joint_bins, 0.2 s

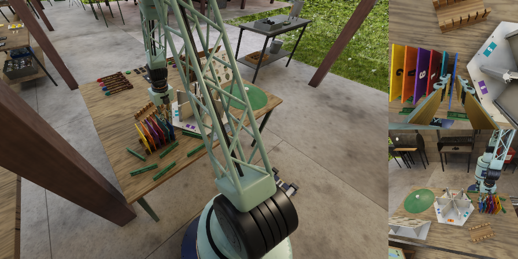R joints 10 42 114 0 24 -10, 719 -120 154, 0 0 -100, -1 -100 0, 18. Torso joints 160. Base. Camera 43 162 848, 53 -40 -74, -61 -80 0

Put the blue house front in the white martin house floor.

128 128 128 128 128 128 0 128 128 128 128
